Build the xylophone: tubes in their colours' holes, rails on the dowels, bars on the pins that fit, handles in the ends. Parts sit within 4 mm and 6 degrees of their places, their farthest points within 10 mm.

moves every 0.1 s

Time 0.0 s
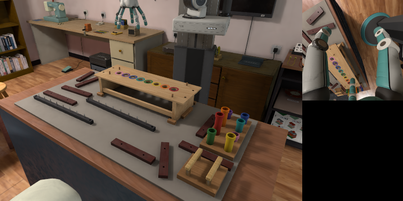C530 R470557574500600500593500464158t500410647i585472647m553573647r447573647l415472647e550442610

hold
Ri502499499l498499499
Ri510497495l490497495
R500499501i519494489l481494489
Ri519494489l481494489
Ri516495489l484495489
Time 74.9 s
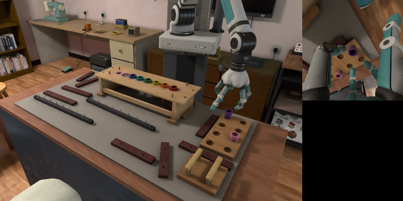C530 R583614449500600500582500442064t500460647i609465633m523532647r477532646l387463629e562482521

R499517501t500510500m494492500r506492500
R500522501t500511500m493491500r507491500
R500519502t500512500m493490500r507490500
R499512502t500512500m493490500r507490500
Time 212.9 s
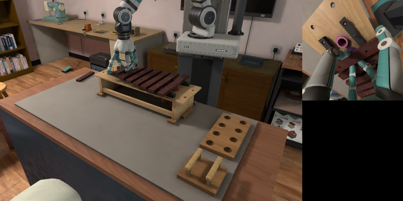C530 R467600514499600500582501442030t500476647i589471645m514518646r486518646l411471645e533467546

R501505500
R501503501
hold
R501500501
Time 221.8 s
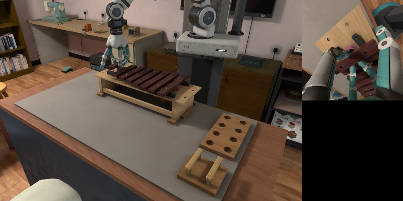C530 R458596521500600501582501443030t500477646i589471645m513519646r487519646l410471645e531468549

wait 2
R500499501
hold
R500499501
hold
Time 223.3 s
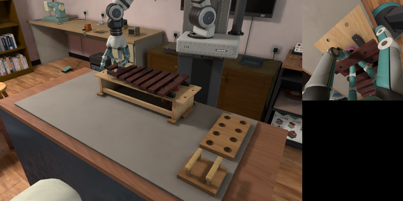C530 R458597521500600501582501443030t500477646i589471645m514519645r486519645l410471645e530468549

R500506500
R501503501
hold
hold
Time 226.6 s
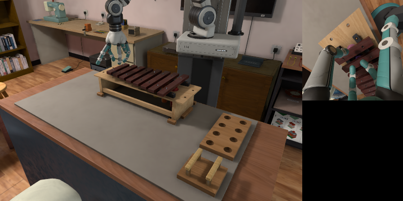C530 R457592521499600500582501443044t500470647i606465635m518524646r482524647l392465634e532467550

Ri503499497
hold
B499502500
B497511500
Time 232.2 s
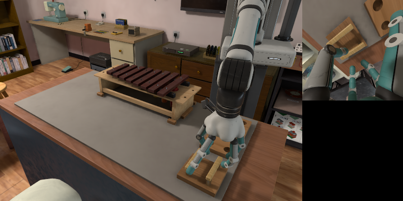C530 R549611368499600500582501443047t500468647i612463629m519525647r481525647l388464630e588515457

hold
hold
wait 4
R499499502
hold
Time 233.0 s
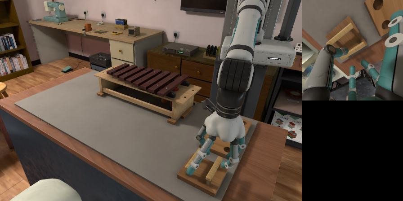C530 R548611368499600500582500443047t500468647i612463629m519525647r481525647l388464630e588516457

hold
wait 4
R500503501t500504500m498497500r502497500
R500510501t500505500m497496500r503496500
R500518501t500505500r503496500
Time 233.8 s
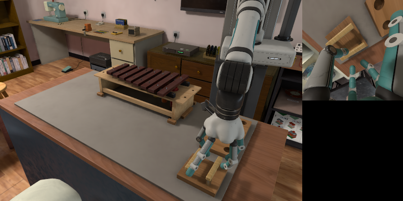C530 R548613368500600500582500443043t500471647i612463629m517524647r483523647l388464630e588517457

R499522500t500505500m497496500r503496500
R500518501t500505500m497496500r503496500
R500512502t500505500m497496500r503496500
R500506502t500505500m497496500r504496500
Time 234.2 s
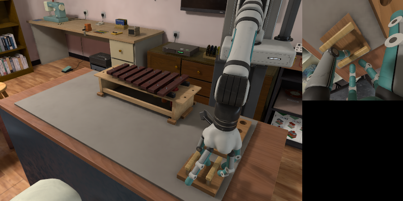C530 R548621368500600500582500443031t500477647i612463629m514519647r486519647l388464630e587521455

Rt500505500m497496500r504495500
Rt500505500m497496500r504495500
R500499501t500505500m497496500r503495500
Rt500506500m497496500r503495500
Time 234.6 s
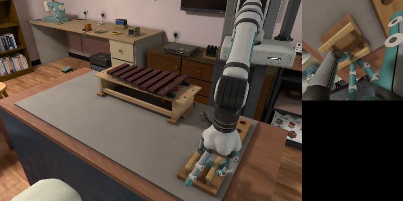C530 R548622368499600500582500443020t500483647i612463629m511515647r490514647l388464630e587522455

Rt500506500m497495500r504495500
Rt500500499m496495499r501499499
Rt500507496m497496497r504494496
Rt500518489i496502504m491488491r509486490l502500502
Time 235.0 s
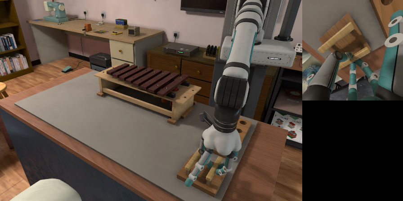C530 R548622368499600500582500443014t500484647i612463629m508512647r492512647l388464630e587522455

Rt500528481i494502505m488482485r513480484l505501504
Rt500530478i494502505m487480483r514477482l507502506
Rt500528479i494502505m488479484l506502505
Ri494502505r512477483l506502505
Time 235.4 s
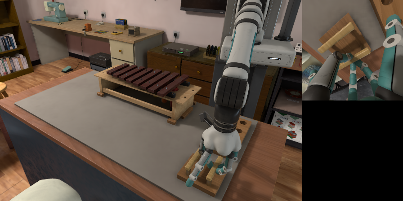C530 R548622368499600500582500443011t500487646i607465634m506512645r494512646l394465635e587522455

Ri494502505m490480485l506502505
Ri494502504m490479485l506502504
R500498501i494502504
Ri493502504r511477483
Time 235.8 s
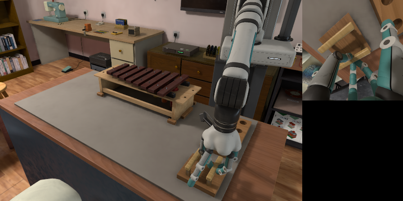C530 R548622368499600500582500443011t500487646i599468640m507512645r494512646l401467640e587522455

Ri493502504l504502503
Ri494502503r511476483l506502503
Ri495502503m491479485
R501496501i496501502r510476483l502501501
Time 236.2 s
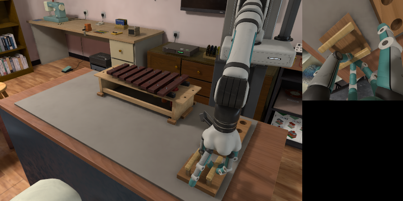C530 R548622368499600500582500443011t500487646i593470644m507512645r494511646l406470643e587522455

R501490501i496501502l503501502
R500481502l504501502
R500472504m491478485l503501501
R499468513
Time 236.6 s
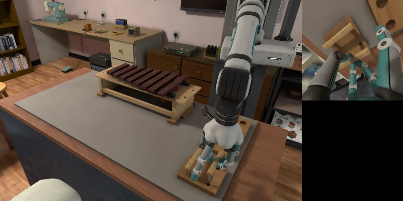C530 R548615369499600500582500443011t500487646i589471645m507511645r494511646l410471645e588517457

R498470528m492478485r509476483l501500500
R497474540
R497479547
R497484551
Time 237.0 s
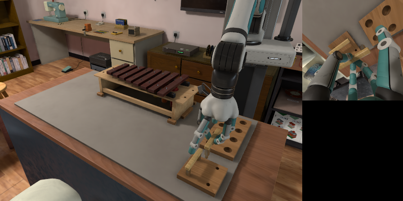C530 R547604384499600499582500443011t500487646i589471645m507511645r494511646l410471645e589497467

R497486552
R497486551
R497485551501500501500m493478485r508475483
R497486551
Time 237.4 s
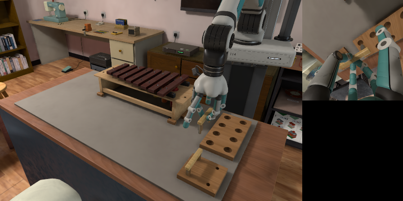C530 R546598406499600499582501443011t500487646i589471645m507511645r494511646l410471645e591481481

R497487552
R497488552500499501500
R497488552
R497489552501500501500
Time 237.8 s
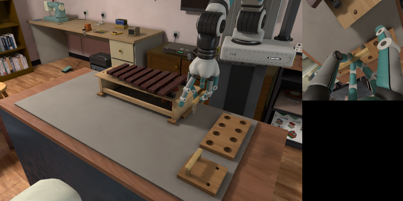C530 R544593429497600499583501444011t500486646i589471645m507511645r493511646l410471645e595470496

R497490552m494478486r507475483
R497490551
R497491551
R498498546
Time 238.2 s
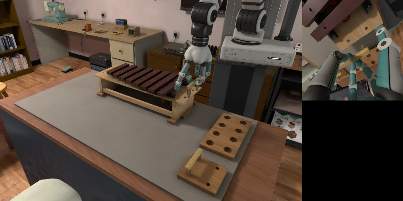C530 R543589451497600499582502443011t500486646i589471645m507511645r493511646l410471645e600463510

R498507535
R498513522
R500513510
R500509503m495478486r506475483
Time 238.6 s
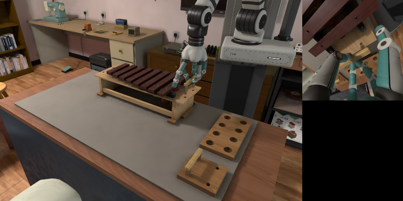C530 R542594462497600500582502443011t500486646i589471645m507511645r493511646l410471645e600462513

R500504500
R500500500500500501500
hold
Rm496478487r505475484
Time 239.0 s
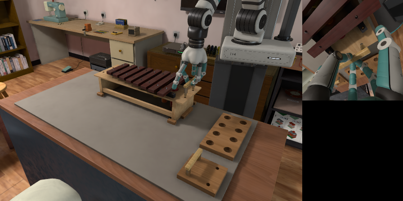C530 R542595461496600500582503443011t500486646i589471645m507511645r493511646l410471645e599463512

hold
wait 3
R500501501
R500504501t500529478m497478487r504475484
R500505501
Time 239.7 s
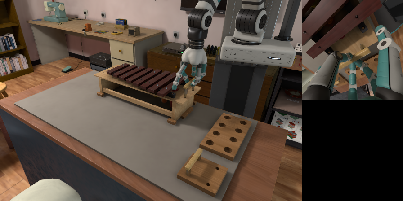C530 R542596461496600500582503443011t500486646i589471645m507511645r493511646l410471645e599463512

R500505501
R500504501
R500504501
hold
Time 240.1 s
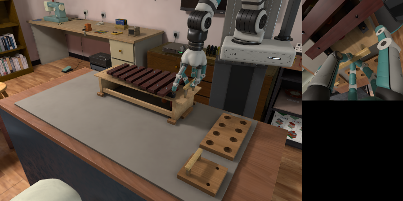C530 R542597461496600500582503443010t500486646i589471645m507511645r493511646l410471645e598463511

Rm498478488r503475485
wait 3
R501505501
R501506501
R500507501
R500507501m499479488r502475485
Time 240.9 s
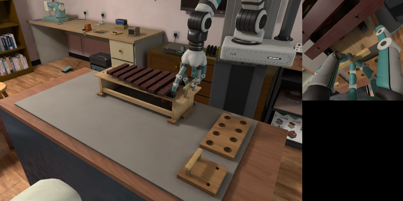C530 R542598461496600500582503443010t500486646i589471645m507511645r493510646l410471645e598464510

hold
R501506501t500528479m487481484r514479483
hold
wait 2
R501508501
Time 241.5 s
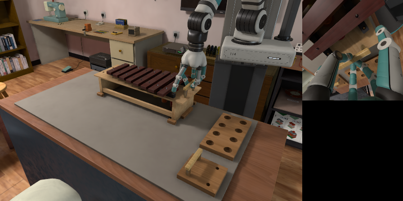C530 R542598461496600500582503443010t500486646i589471645m506511645r494511645l410471645e597464510

R501510501
hold
hold
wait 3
R500504502t500515491m494490493r507489492
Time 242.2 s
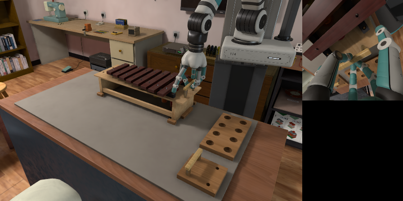C530 R542599461496600500582503443010t500486646i589471645m506511644r495511645l410471645e597464510

R500500502t500501500m500499500r500499500
R501500501t500499500m501500500r499500500
R501500501
Rt500500499m500500499r500500499
Rt500500499m500500499r500501499
Rt500498499m501502499r499502499
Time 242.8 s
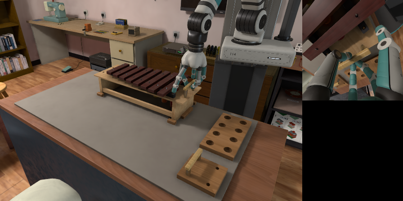C530 R542599461496600500582503443015t500483646i589471645m507513645r493513646l410471645e597464510

Rt500497499
R500500501m500501500
Rt500499500i507498496m501501501r498502501l493498497
R500500501i513496492m502501502r497502501l487496493
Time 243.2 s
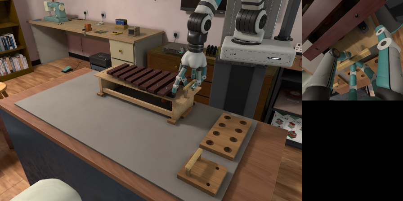C530 R542599461496600500582503443019t500481646i590471645m508514645r492515645l409470644e597464510

Rt500499501i519494488m503501502l487496492
Rm503501501l487496491
Ri512496491r498500501l489497491
R500496501i507498494m501501500l490497492
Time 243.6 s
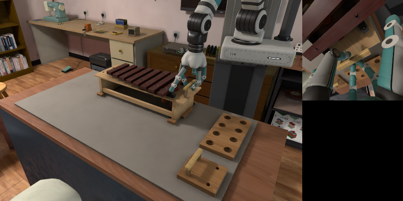C530 R542599461496600500582503443023t500480646i608465633m511515646r489516646l394466635e597464510

R500491501r499500500
R500487501
R500486501
R501489501
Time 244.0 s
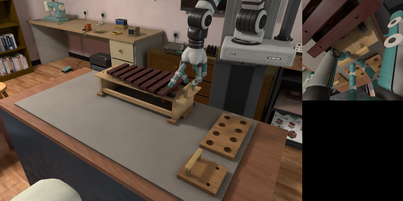C530 R542594462496600500582503443024t500480646i612464630m512516646r488516646l387464629e599463512

hold
R500499501
hold
hold
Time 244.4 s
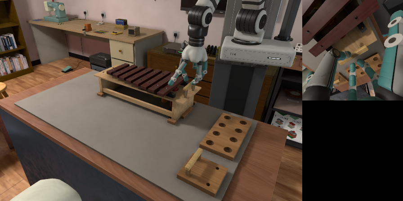C530 R542593462496600500582503443024t500480646i612464629m512516646r488516646l387464629e600462513

R499501501500501498500t500503500m498498500r502498500
R499502501500501496500t500505500m497496500r503497500
hold
Rt500505500m497496500r503496500
